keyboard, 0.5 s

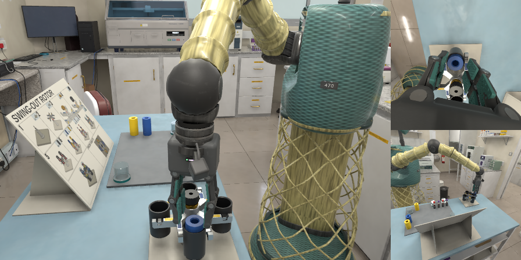R 0 335 445, 0 100 0, -98 0 20, 43. Camera 475, 0 37 93, 100 -1 0

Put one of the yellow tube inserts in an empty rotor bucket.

> a8 r42 w92 z10
